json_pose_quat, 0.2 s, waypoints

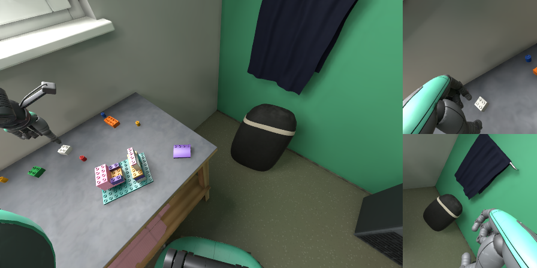R 380 -298 355, 1 0 -100, 100 0 1, 28, tips 16 17 107, 16 76 108, 7 43 74, -10 40 66, -22 40 59. L 374 587 114, -1 -1 -100, -37 -93 1, 27, tips 15 -18 125, 15 -75 125, 6 -44 74, -9 -40 66, -21 -39 60. Base. Head 12 40. Camera 175 18 507, 59 16 -79, 20 -98 -5
{"right": {"position": [0.380, -0.298, 0.355], "rotation": [0.002, 0.708, 0.706, 0.003], "gripper": 0.028, "thumb": [0.016, 0.017, 0.107], "index": [0.016, 0.076, 0.108], "middle": [0.007, 0.043, 0.074], "ring": [-0.010, 0.040, 0.066], "little": [-0.022, 0.040, 0.059]}, "left": {"position": [0.374, 0.587, 0.114], "rotation": [0.007, 0.982, -0.187, -0.001], "gripper": 0.027, "thumb": [0.015, -0.018, 0.125], "index": [0.015, -0.075, 0.125], "middle": [0.006, -0.044, 0.074], "ring": [-0.009, -0.040, 0.066], "little": [-0.021, -0.039, 0.060]}, "base": [0.000, 0.000, 0.000], "head": [0.210, 0.697]}

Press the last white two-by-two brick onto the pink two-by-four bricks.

{"right": {"position": [0.379, -0.298, 0.355], "rotation": [-0.002, 0.707, 0.707, 0.004], "thumb": [0.015, 0.017, 0.107], "middle": [0.007, 0.043, 0.073]}, "left": {"position": [0.376, 0.628, 0.084], "rotation": [-0.003, 1.000, -0.008, -0.001], "ring": [-0.010, -0.040, 0.066]}, "base": [0.000, 0.000, -0.001]}
